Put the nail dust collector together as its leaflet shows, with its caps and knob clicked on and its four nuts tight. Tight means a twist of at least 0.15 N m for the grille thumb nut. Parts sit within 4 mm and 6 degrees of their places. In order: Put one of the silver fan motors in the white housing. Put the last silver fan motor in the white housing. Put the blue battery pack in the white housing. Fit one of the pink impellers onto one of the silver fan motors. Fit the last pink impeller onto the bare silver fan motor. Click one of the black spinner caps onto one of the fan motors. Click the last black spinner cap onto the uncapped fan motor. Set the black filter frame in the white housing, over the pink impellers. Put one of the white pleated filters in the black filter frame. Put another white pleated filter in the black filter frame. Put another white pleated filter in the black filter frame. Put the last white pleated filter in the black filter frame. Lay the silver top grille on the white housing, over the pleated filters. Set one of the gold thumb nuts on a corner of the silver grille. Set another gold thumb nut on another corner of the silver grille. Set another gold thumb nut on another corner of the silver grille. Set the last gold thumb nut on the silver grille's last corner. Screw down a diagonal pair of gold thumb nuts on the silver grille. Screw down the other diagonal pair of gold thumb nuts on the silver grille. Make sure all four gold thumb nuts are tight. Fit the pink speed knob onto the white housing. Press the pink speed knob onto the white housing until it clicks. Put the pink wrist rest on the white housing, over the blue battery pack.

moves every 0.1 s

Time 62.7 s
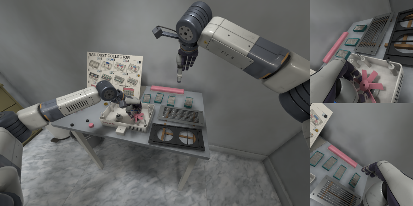C541 R531560368500600500523500597096t515488623i521606624m504606625r487607622l472604602e589538297 L477620365504600495422500437016t514475624i515434625m507455563r490457556l478458551e390574303 E513540

L500505500
L500509500
L500512500
L500511500
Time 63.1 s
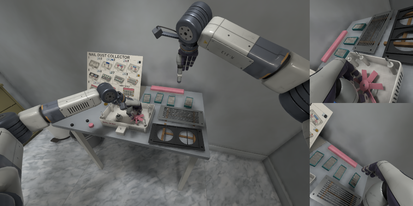C541 R531560368500600500523500597096t515488623i521606624m504606625r487607622l472604602e589538297 L477623365504600495422500437016t514475624i515434625m507455563r490457556l478458551e390575303 E513540

L500507500
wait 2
Lt501492499i501509498
L500499500t500497500i500503500
Lt500501500i500499500
L500499500t500503500i500497500
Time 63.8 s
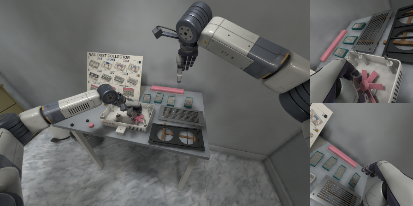C541 R531560368500600500523500597096t515488623i521606624m504606625r487607622l472604602e589538297 L477624365504600495422500437017t514476624i515433626m507455563r490457556l478458551e390576303 E513540

Lt500505500i500495500
Lt501516500i500483500m500501505r500502504l500501504
Lt501516500i500481500m500501506r500501504l500501503
Lt501508500i500489500m500500506r500502507l501502506
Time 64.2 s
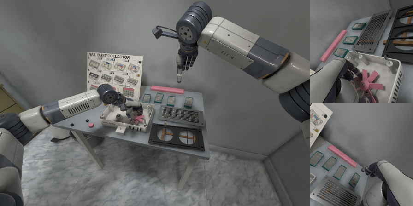C541 R531560368500600500523500597096t515488623i521606624m504606625r487607622l472604602e589538297 L477624365504600495422500437037t514489624i515418626m507456567r490459559l478459554e390575303 E513540

Li500499500m500500506l501500503
L499495500m500500505r500500503l500500503
L497486501t500499500r500500502l500500502
L489478506500498500500t500499500m500500502r500500502
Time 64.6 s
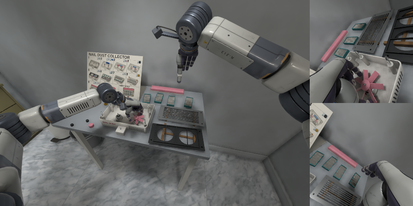C541 R531560368500600500523500597096t515488623i521606624m504606625r487607622l472604602e589538297 L476623364504600495422500437039t515490624i515417626m507456573r490459563l478460557e390575302 E513540

L476475513500496500500
L462479519500494501500t500498500i500502500r500500501l501501501
L454486523500494501500t501494500i501506500m500500499r500500499l501500500
L450494525500493501500t500499500i500501500m499500500r500500501l501500501
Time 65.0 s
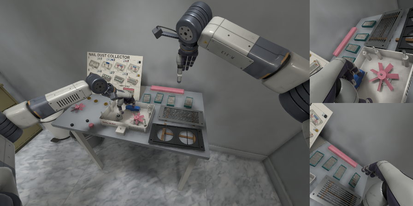C541 R531560368500600500523500597096t515488623i521606624m504606625r487607622l472604602e589538297 L466614370503600496426500433037t515489624i515418626m506456574r490460565l479461559e386571300 E513540

L449499525501492501500t500494500i500506500m500500499r500500499l500500499
L448500525501492501500t500499500i499500500m500500501r500500501l500500501e490492489
L447500523501493501500
L446500521501493501500t500502500i500498500
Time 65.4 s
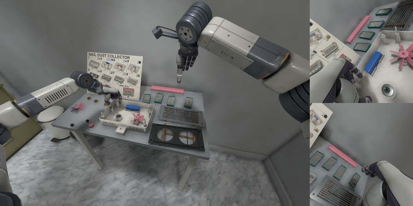C541 R531560368500600500523500597096t515488623i521606624m504606625r487607622l472604602e589538297 L443614381503600497434500425031t515484624i515422626m506456574r490460566l479461559e382568296 E513540

L446501518501492501500t500501500
L445501516500492501500
L444500515500492501500
L444500512501492501500
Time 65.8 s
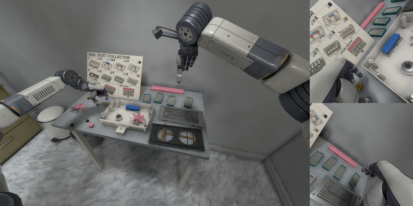C541 R531560368500600500523500597096t515488623i521606624m504606625r487607622l472604602e589538297 L421614388502600498442499418032t515485624i515421626m506456574r490460566l479461560e380568293 E513540

L444500509501492501500
L443500507501492501500
L443500506501493501500
L445503505501493501500
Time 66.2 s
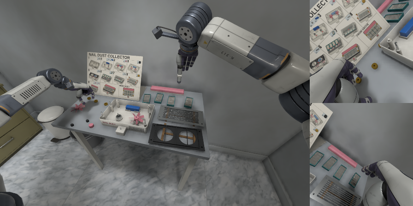C541 R531560368500600500523500597096t515488623i521606624m504606625r487607622l472604602e589538297 L399614391501600499451500413032t515485624i515421626m506456574r490460566l479461560e378567291 E513540

L448506505500493501500e501498501
L455511504500494501500e502498503
L464516503501495501500e502501504
L476520502501497501500e503506503
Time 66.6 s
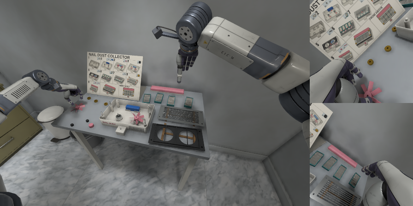C541 R531560368500600500523500597096t515488623i521606624m504606625r487607622l472604602e589538297 L381618393501600500459500409032t515485624i515421626m506456574r490460566l479461560e379567291 E513540

L487520501500498501500
L495515500
L499508500
hold
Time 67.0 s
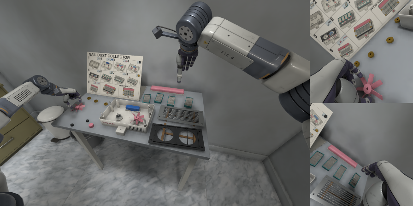C541 R531560368500600500523500597096t515488623i521606624m504606625r487607622l472604602e589538297 L377624393500600499460500408032t515485624i515421626m506456574r490460566l479461560e380569292 E513540

hold
hold
L501509500
L501517500
L501521500
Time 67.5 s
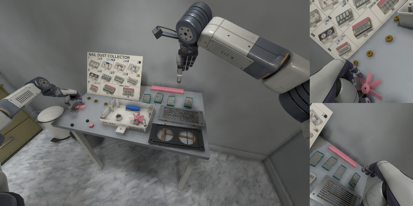C541 R531560368500600500523500597096t515488623i521606624m504606625r487607622l472604602e589538297 L377627393500600500460500408032t515485624i515421626m506456574r490460566l479461560e380570293 E513540

L500518500
L500511500501500500500
hold
hold
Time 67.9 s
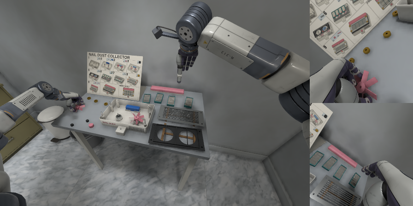C541 R531560368500600500523500597096t515488623i521606624m504606625r487607622l472604602e589538297 L378632393500600500460500408032t515485624i515421626m506456574r490460566l479461560e381572293 E513540

Lt500494500i500506500
Lt500488500i500512500
Lt500488500i500513500
Lt500499500i500503500
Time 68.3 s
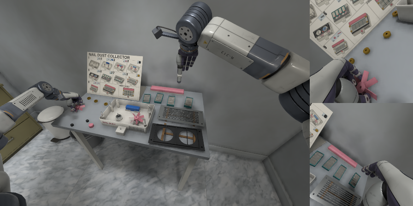C541 R531560368500600500523500597096t515488623i521606624m504606625r487607622l472604602e589538297 L378632393500600501460500408018t515476625i515430626m506456574r490460566l479461560e381572293 E513540

Lt501496499i501506498m500500499r500500499l500500499
Lt501492498i502510497m500500497r500500497l500500497
Lt501489497i502512497l501500497
Lt500492498i500508498m500500497r500500497
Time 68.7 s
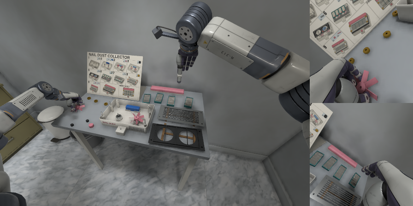C541 R531560368500600500523500597096t515488623i521606624m504606625r487607622l472604602e589538297 L377632393500600500460500408015t515474624i516434625m506456572r490460564l479461557e381572293 E513540

L500501500t500496499i500504499m500500497r500500497l501499498
Lm500500497l500500498
Lm500500497r500500497l500500498
Lm500500497l500500498
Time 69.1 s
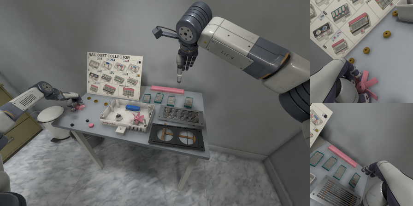C541 R531560368500600500523500597096t515488623i521606624m504606625r487607622l472604602e589538297 L377632393500600500460500408015t515474624i516434624m506456568r490460561l479460555e381572293 E513540

L500495500t500495499m500500497r500499498
L500486500i500505499m500500497r500499498l500499498
L502472499m500499498
L506458498t501494499r500499499l500499499
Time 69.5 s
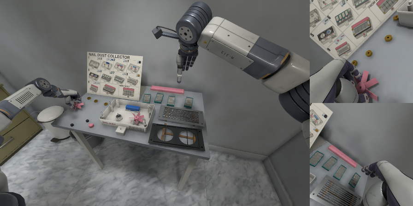C541 R531560368500600500523500597096t515488623i521606624m504606625r487607622l472604602e589538297 L378627393500600500460500408015t515474624i515434624m507456565r490459558l478459552e380570292 E513540

L514450496500499500500m500499499r500499499l500499499
L524451492i501506499m500500499
L536459489499499500500t501493499i501507499r499499499
L545470486t501492499i501508499m500500499r499499499
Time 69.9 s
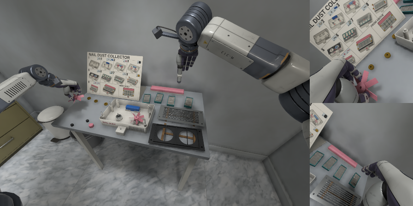C541 R531560368500600500523500597096t515488623i521606624m504606625r487607622l472604602e589538297 L389607389499600500461500408015t515475624i515434625m507455564r490458557l478458552e376564287 E513540

L552481484498499500500t501490498i501509498
L555490483r500499499l500500499
L556496483t501488497i501510497
L557499483499499500500e500497501
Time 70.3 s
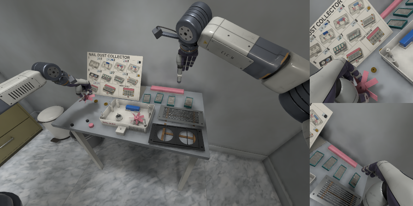C541 R531560368500600500523500597096t515488623i521606624m504606625r487607622l472604602e589538297 L410603383499600499462498407014t515474624i515435625m507455563r490457556l478458551e374562284 E513540

L556500483
L557500483498499500500
L556503483
L556505483
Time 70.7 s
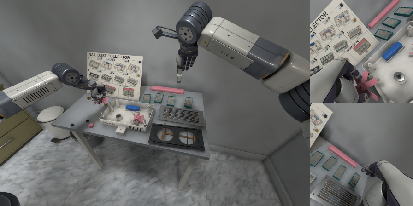C541 R531560368500600500523500597096t515488623i521606624m504606625r487607622l472604602e589538297 L432603376498600497464497407014t515474624i515435625m507455563r490457556l478458551e376563287 E513540

L551509484499499499500
L543514486
L533519490
L525525493499500500500
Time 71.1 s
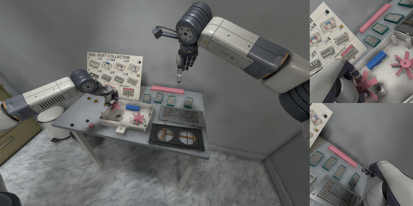C541 R531560368500600500523500597096t515488623i521606624m504606625r487607622l472604602e589538297 L448609371499600496464496407014t515474624i515435625m507455563r490457556l478458551e379566292 E513540

L517527495
L508525497e503504503
L502516499
L500507500
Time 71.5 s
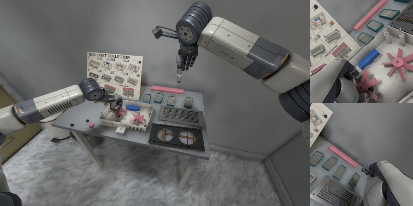C541 R531560368500600500523500597096t515488623i521606624m504606625r487607622l472604602e589538297 L452618370499600495465495407014t515474624i515435625m507455563r490457556l478458551e381568294 E513540

hold
hold
L500500500499500500500
L499501500498500499500
L499501501497500499500
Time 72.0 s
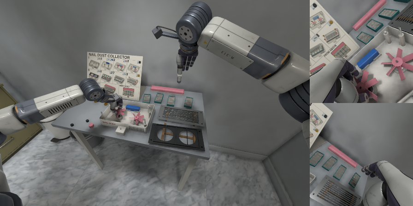C541 R531560368500600500523500597096t515488623i521606624m504606625r487607622l472604602e589538297 L452618369499600494464494407014t515474624i515435625m507455563r490457556l478458551e381569294 E513540

L499501501497500499500
L500502500
L501504500
L500505500
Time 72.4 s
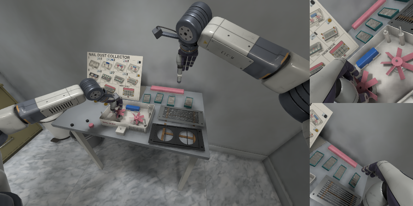C541 R531560368500600500523500597096t515488623i521606624m504606625r487607622l472604602e589538297 L451619370500600492464492407014t515474624i515435625m507455563r490457556l478458551e381569294 E513540

L500505500
hold
hold
hold
L500505500
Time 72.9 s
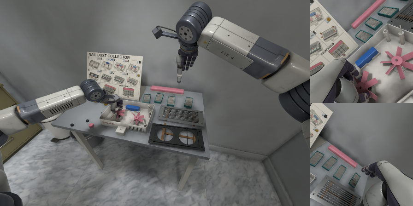C541 R531560368500600500523500597096t515488623i521606624m504606625r487607622l472604602e589538297 L451620370500600492464492407014t515474624i515435625m507455563r490457556l478458551e381569294 E513540

L500510500
L500513500
L500511500
L500506500
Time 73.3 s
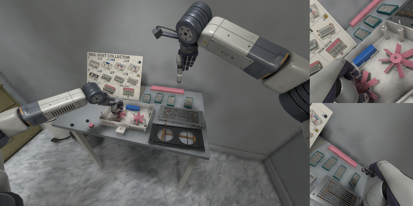C541 R531560368500600500523500597096t515488623i521606624m504606625r487607622l472604602e589538297 L451624370500600492464492407014t515474624i515435625m507455563r490457556l478458551e382570294 E513540

hold
hold
L500501500
hold
L500502500
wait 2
L500501500t501491498i501507498m500500501l500500501
Lt501501500i501497501m500501505r500500503l500500503
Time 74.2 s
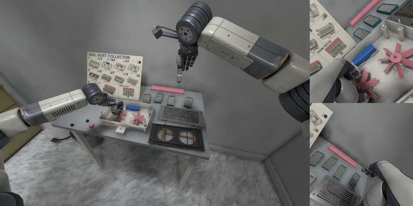C541 R531560368500600500523500597096t515488623i521606624m504606625r487607622l472604602e589538297 L451625370500600492464492407014t514474624i515435624m507455564r490457556l478458551e382571295 E513540

L500500500t501511500i500486501m500501509r500504506l501502507
Lt501515501i500482501m500501506r500504507l501502504
Lt500515500i499484500m500500506r500502506l500501502
Lt500508500i500493500r500500504l500500502
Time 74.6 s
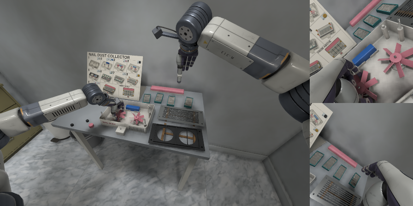C541 R531560368500600500523500597096t515488623i521606624m504606625r487607622l472604602e589538297 L452625370500600492464492407035t515488625i515418625m507456571r490461563l478460556e382571294 E513540

Lt500502500i500499500r500500502
Lr500499501
Ll501500501
Ll501500501
hold
L500499500
Ll500501501
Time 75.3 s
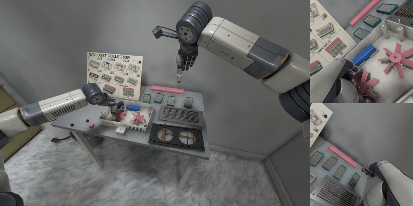C541 R531560368500600500523500597096t515488623i521606624m504606625r487607622l472604602e589538297 L451625370500600492464492407038t515490625i515417625m507456574r490459566l479460559e382571294 E513540

L500499500
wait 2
L500492500
L500484500
L500479500
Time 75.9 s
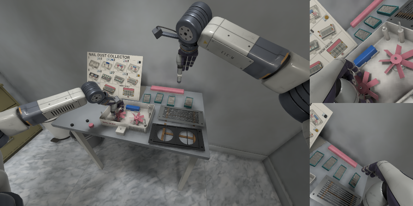C541 R531560368500600500523500597096t515488623i521606624m504606625r487607622l472604602e589538297 L451623369500600492464492407038t515490625i515417625m507456574r490459566l479461560e381570294 E513540

L500482500
L500490500
L500496500
hold
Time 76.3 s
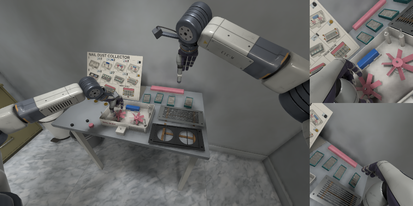C541 R531560368500600500523500597096t515488623i521606624m504606625r487607622l472604602e589538297 L451617370500600492464492407038t515490625i515417625m507456574r490459566l479461560e381569295 E513540

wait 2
Li500499500
Lt500505501i500493501
Lt500513500i500485500
Lt500519499i500483499
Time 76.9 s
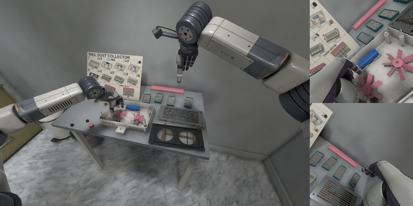C541 R531560368500600500523500597096t515488623i521606624m504606625r487607622l472604602e589538297 L451617370500600492464492407048t515495625i515409626m507456574r490459566l479461560e381569295 E513540

Lt500517498i500485498
hold
hold
hold
hold
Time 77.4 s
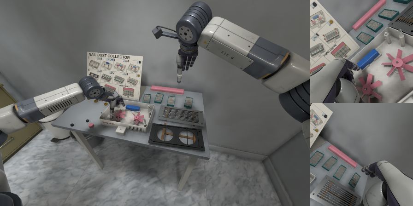C541 R531560368500600500523500597096t515488623i521606624m504606625r487607622l472604602e589538297 L451617370500600492464492407071t515512623i515396624m507456574r490459566l479461560e381569295 E513540

L499494500t500489501i500512501
L498488500
L491481499t500487500i500512499
L483478498501500500500t500490495i500511488
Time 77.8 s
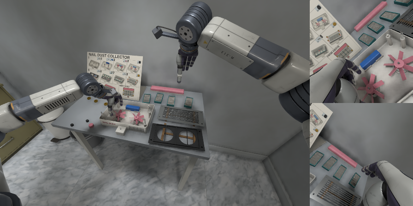C541 R531560368500600500523500597096t515488623i521606624m504606625r487607622l472604602e589538297 L449612369500600492464492407050t515498624i515410624m507456574r490459566l479461560e381567294 E513540

L471480497t500488489i501513483
L464484497502500500500t500488484i501511485
L459490496502500500500t501490487i501510493
L457494496502500500500t501488492i501509498
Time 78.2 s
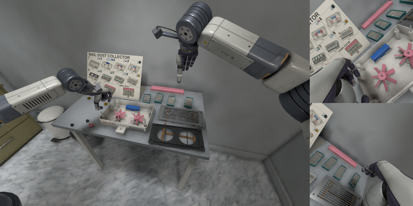C541 R531560368500600500523500597096t515488623i521606624m504606625r487607622l472604602e589538297 L435606368500600495464495407027t516483608i516426608m507456574r490459566l479461560e375563286 E513540

L457498496502500500500t501490497i501505500
L456501496502500500500t500496499i500503500
L457504496502500500500
L459508496502499500500t500501500
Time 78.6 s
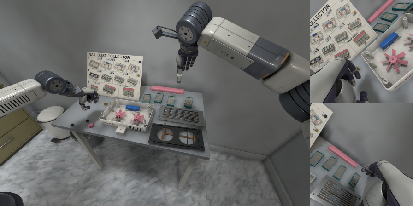C541 R531560368500600500523500597096t515488623i521606624m504606625r487607622l472604602e589538297 L420606367500600497464497407019t516477606i517431608m507456574r490459566l479461560e370558275 E513540

L464512497t500499500i500501500
L469516498501500500500t500501500i500502500
L476519498501500500500t501497499i501504498m500500498r500500498l500499498
L481521498501500501500t500499500i500501500m499500500r500501500l501500500
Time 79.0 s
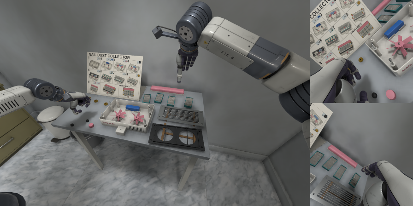C541 R531560368500600500523500597096t515488623i521606624m504606625r487607622l472604602e589538297 L407613366500600499465499406016t517476606i518434607m507456573r490459565l478461559e367555268 E513540

L487522499t501498500i500499500m500500501r500500501
L490524499501500500500l500500501
L494525499m500500501
L497525499
